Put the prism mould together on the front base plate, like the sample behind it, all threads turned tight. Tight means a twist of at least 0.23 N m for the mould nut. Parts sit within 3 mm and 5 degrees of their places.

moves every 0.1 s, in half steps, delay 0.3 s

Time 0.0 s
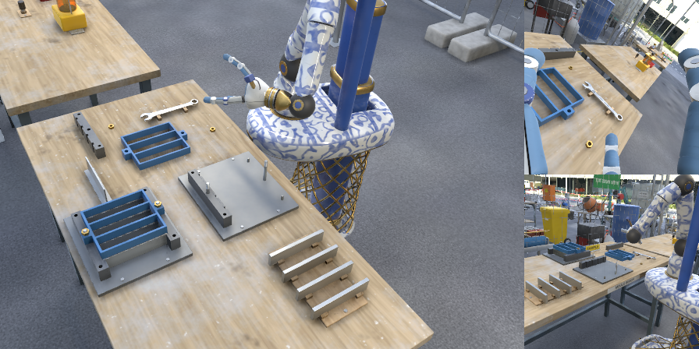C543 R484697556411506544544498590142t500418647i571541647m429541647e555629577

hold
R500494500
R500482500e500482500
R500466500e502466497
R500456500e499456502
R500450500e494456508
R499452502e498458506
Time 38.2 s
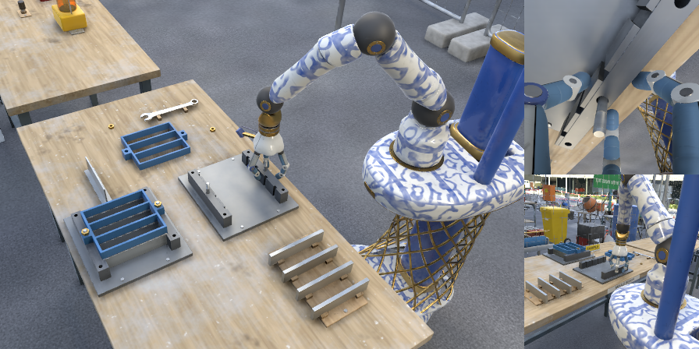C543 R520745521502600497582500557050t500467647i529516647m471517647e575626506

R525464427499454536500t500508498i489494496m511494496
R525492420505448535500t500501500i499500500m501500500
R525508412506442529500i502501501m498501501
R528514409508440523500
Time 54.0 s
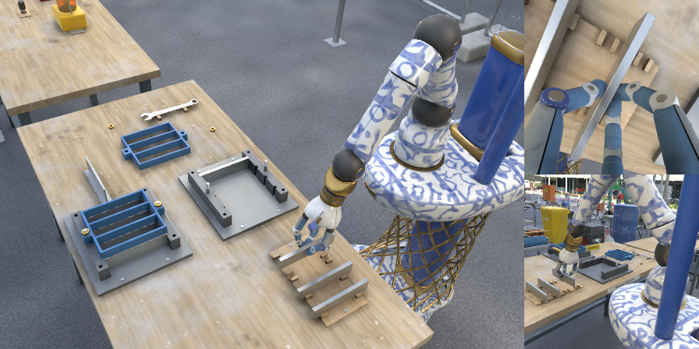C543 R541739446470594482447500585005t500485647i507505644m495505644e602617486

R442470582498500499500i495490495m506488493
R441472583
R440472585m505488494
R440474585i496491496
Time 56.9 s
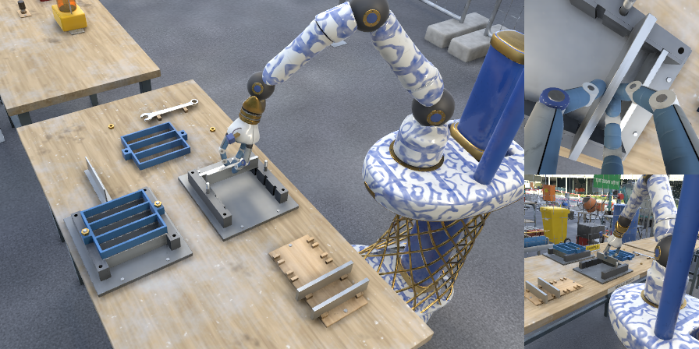C543 R494736514471593478446503584005t500485647i507505644m494505645e574624530

R503502502501500498500
R500504500
R498510499501500496500
R498516499e486514502
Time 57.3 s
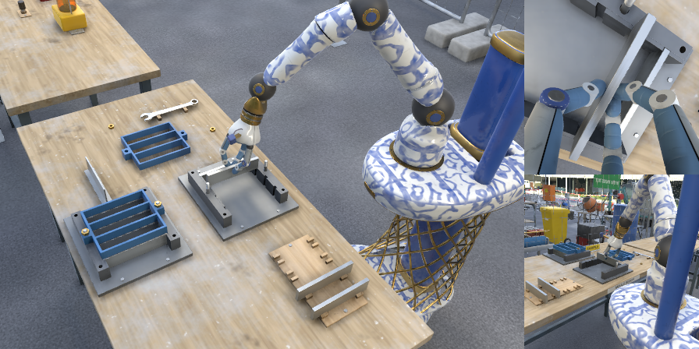C543 R494736514470593477446503584005t500485647i507505644m494505645e574624531

R498524499501500498500i499492498e485516504
R498528499e483516503
R500524500501500498500e484514501
R502524501
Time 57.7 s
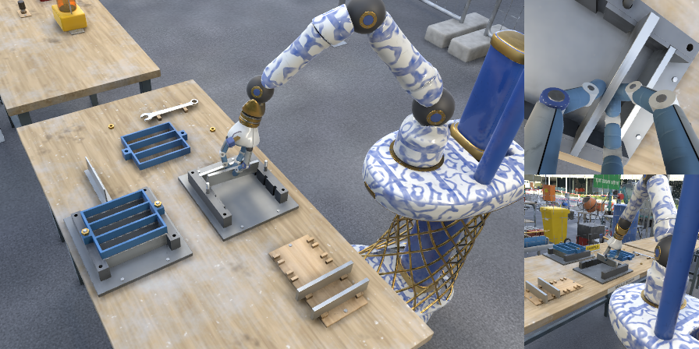C543 R494739514472594478446504584005t500485647i507505644m494505645e572626530

R500526500t500517491i498491497
R500522500t501518490i497490496m503487495
Rt500516492i488492491m512491491
Ri487492491m512490491
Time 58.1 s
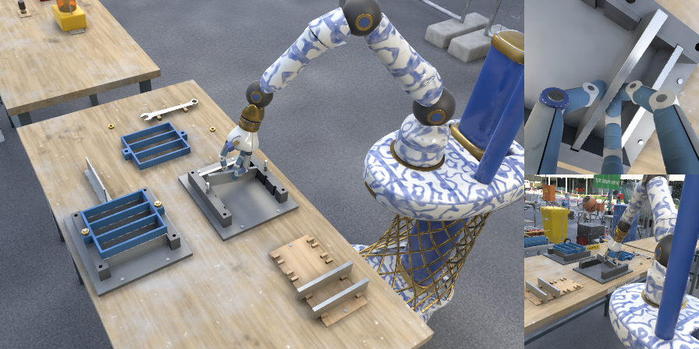C543 R494743514472594478446503584005t500485647i508506645m495505645e570628531

Rt500518491i486491490m513489490
R500514500t500519490i485490489m514488489
R500510500i484489489m515488488
R500492500
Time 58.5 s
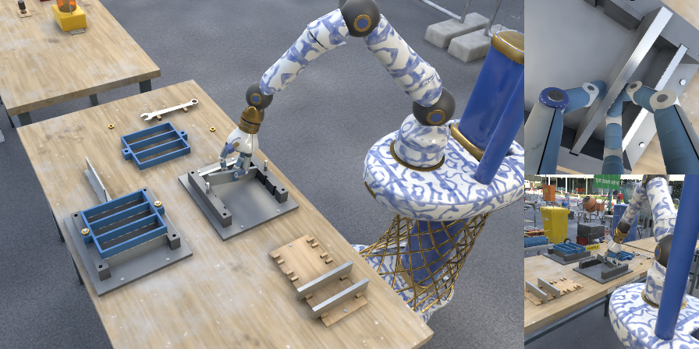C543 R494744514472594478446503584004t500485647i507506644m496506644e569629531

R500468500t500519490
R500436500503500495500
R501422498508500489500
R498458496512500479500t500518490i486489489m514488488
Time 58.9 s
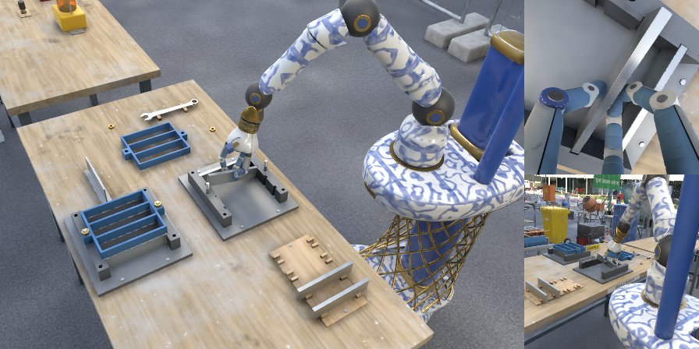C543 R494743514473594478446504584004t500486647i507506644m496506644e569628531

R497504498514500473500i486490489m514488489
R498524499513500478500t500518491i486490490
R501520498510500485500t500517491m513489490
R501508498506500492500i487490490
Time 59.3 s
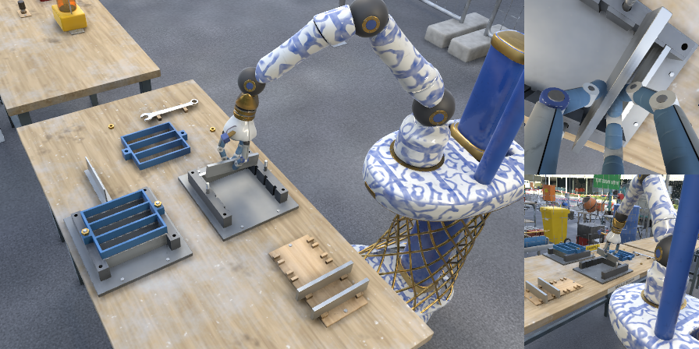C543 R494733513484598485446504584004t500486647i507506644m496506644e572625525

hold
Rm512489490
R502496501i488491491
R502496501499500502500t500516492m512489491
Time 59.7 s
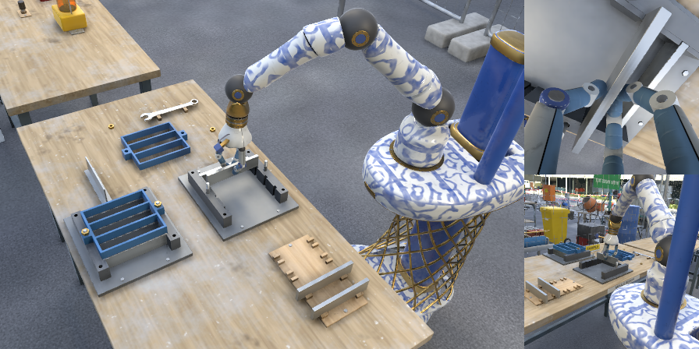C543 R494737513494599491447504585005t500486647i507506644m496506644e567631520

R499492502498500503500
R499490502495502504500
R499494502495502504500
R500502500498500503500m511490491
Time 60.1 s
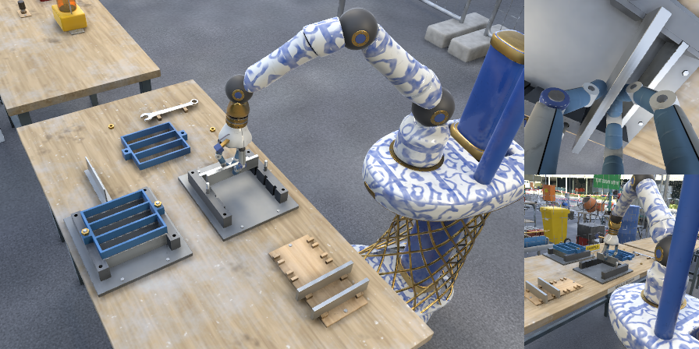C543 R494737513494599491447504585005t500486647i507506644m496506644e567631520

R500504500498500503500i489491492
R502502501t500515492
R503500502
R503500500499500502500m511490492
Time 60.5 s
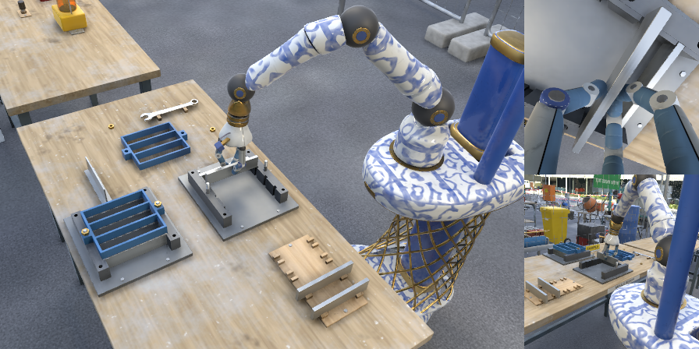C543 R494737513491599488447505585005t500486647i507506644m496506644e567630521

R502500501
R503500502
R503502502501500498500
R500504500
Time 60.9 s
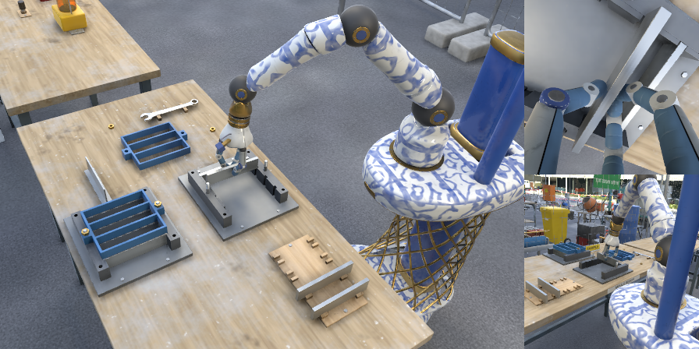C543 R494738514490599487447505585005t500486647i507506644m496506644e567630522

R498510499502500497500
R498516499502500497500
R498522499i490492492
R500526500501500498500
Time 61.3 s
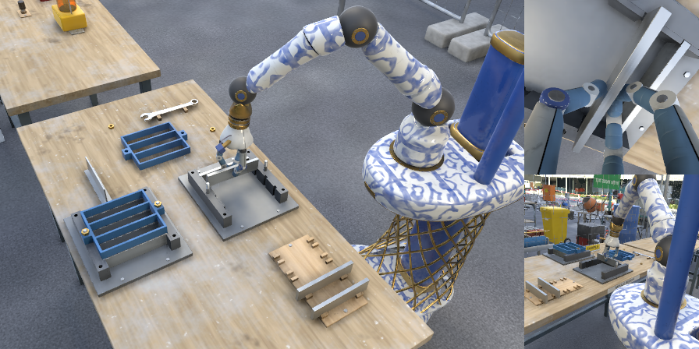C543 R494740514491599488447505585005t500486647i507506644m496506644e567631522

R500524500
R500526500t500516492i489491492m511490491
R499526502t500517491i486490490m513488489
R499520502t500518490i485489489m514487488
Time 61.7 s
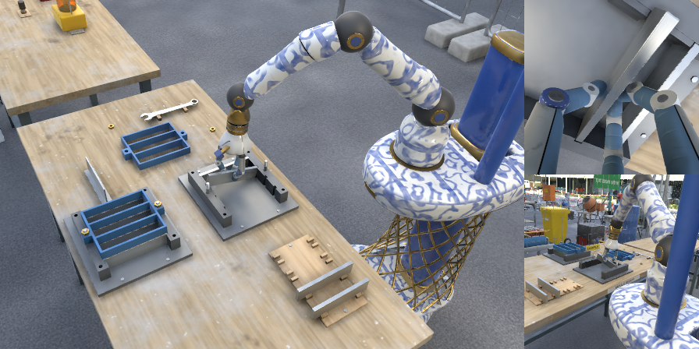C543 R494744514492599489447505585005t500486647i507506643m496506644e564634521

Rt500519490i484489489m515487488
Rt500520489i484488488
Ri483488488m516486487
hold
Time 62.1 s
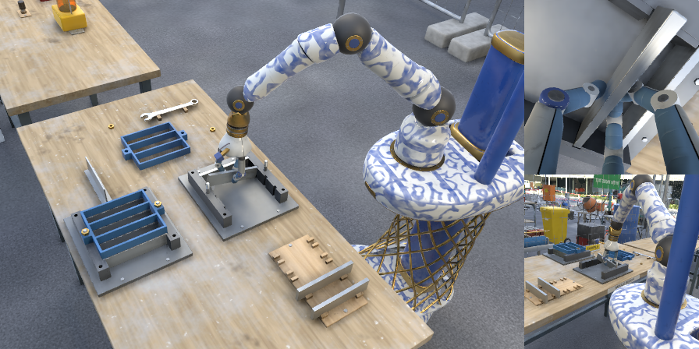C543 R493746514492599489447505585004t500486646i507506643m497506643e563635521

R502512501
R502496501
R500474500
R500446500505500493500i483488487
R502432501508500489500i484488488m516487487
R501462498513500482500t500519489m515487487
R501498498516500477500t500519490i485489489m515487488
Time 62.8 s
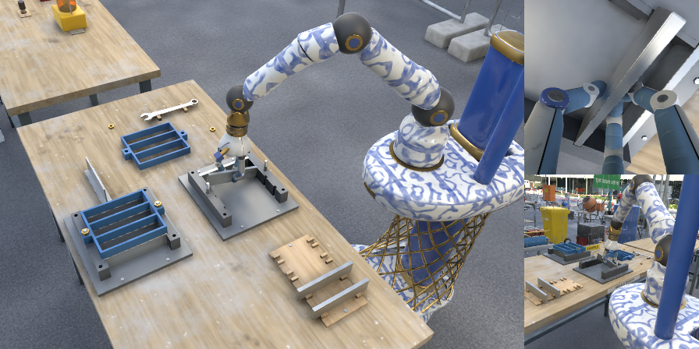C543 R493744514493599489447505585004t500486646i507506644m496506644e564634521

R501514496514500480500
R501512498509500487500m514487488
R503506500t500518490
Ri486490489m513488489
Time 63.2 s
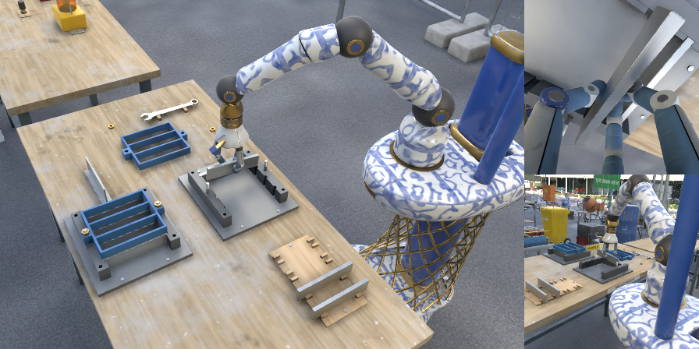C543 R494737514505600498448504585004t500486647i507506644m496506644e563636516

Rt500517491i486490490
Rm513488490
hold
R496492499497502500500i487490491
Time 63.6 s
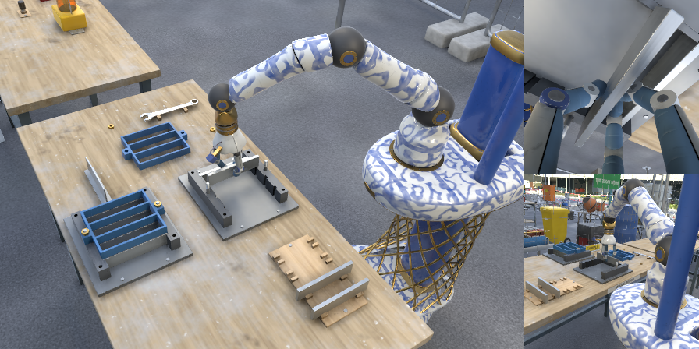C543 R495739513511599503448504586005t500486647i507506644m496506644e560640514

R493490500m512489490
R496494502497502500500
R500502500498502503500t500516491
R502504501
R502502501499500502500i488491491
